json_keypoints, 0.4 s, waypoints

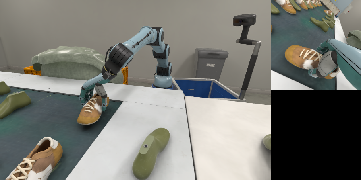R 666 761 42, 0 0 -100, 98 -19 0, 65, tips 18 13 148, 25 97 149, 5 95 149, -15 95 144, -33 94 129. Camera 464 1353 363, 3 -93 -37, -100 -4 2
{"arm": {"points": [666.1, 761.1, 162.3, 624.4, 769.5, 42.3, 707.8, 753.2, 42.3], "thumb": [17.9, 13.3, 148.2], "index": [25.0, 97.5, 149.2], "middle": [4.5, 94.7, 149.2], "ring": [-14.9, 94.9, 144.4], "little": [-32.6, 93.7, 129.5]}}

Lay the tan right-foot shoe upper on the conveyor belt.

{"arm": {"points": [668.1, 759.1, 134.3, 633.6, 767.0, 14.3, 702.9, 751.9, 14.3], "thumb": [16.7, 36.4, 145.2], "index": [25.0, 85.0, 148.2], "middle": [4.8, 88.4, 148.2], "ring": [-14.7, 92.4, 144.8], "little": [-32.6, 92.7, 129.6]}}
